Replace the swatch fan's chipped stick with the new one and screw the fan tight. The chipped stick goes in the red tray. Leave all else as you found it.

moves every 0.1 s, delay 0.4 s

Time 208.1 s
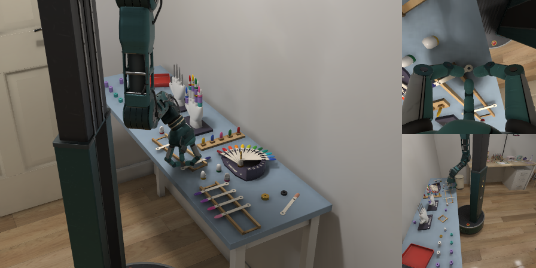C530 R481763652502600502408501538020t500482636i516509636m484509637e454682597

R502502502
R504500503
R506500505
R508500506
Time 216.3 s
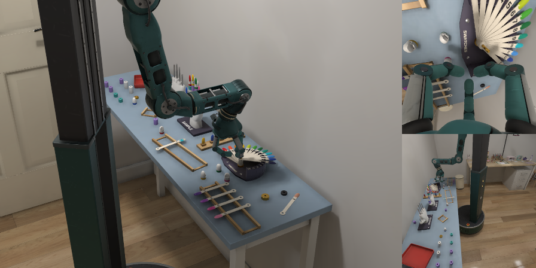C530 R527749646525597498596475488020t500482637i516509636m484509637e470682617

R494500488505550503500
R494500487504550501500
R494500488504550500500
R494500488503550499500
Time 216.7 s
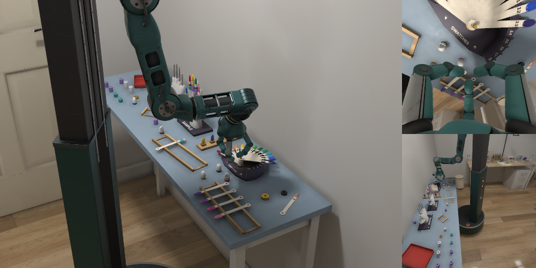C530 R525749640506600493563491423020t500482637i516509636m484509637e469682613

R494501488501551499500
R494504488500550500500
R494511489499548500500
R495519491499543500500
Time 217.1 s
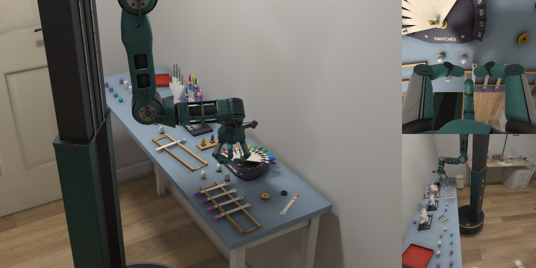C530 R522749635500600499492499400020t500482637i516509636m484509637e456683610

R497526495500526499500
R500528498
R500518500
R500506500
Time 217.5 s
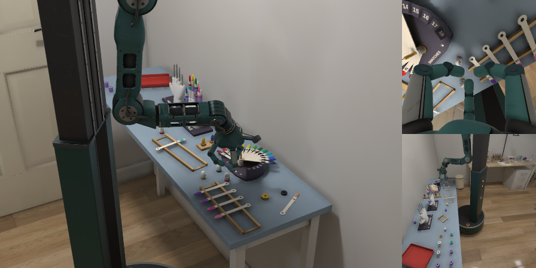C530 R520751630499600500426499432020t500482637i516509636m484509637e443682608

hold
hold
R500505500499500502500
R501511500498500504500
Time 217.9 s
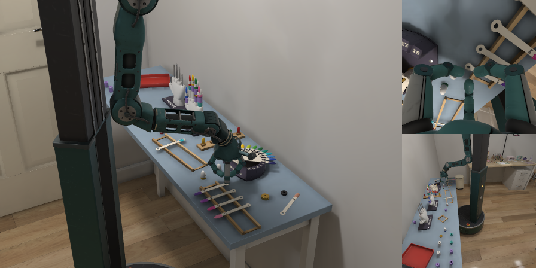C530 R519761629500600501413500451020t500482637i516509636m484509637e443682607

R501512500498500503500
R500510500
R499507500
R499505500
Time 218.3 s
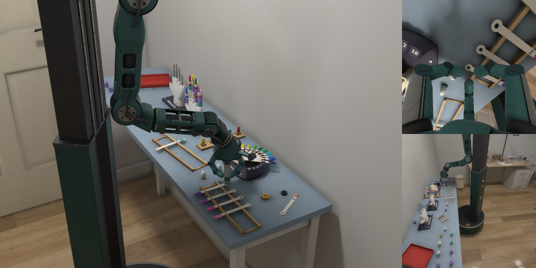C530 R519762629499600500413499451020t500482637i516509636m484509637e444682607

R498502499
R497500498
R494500497
R493500497
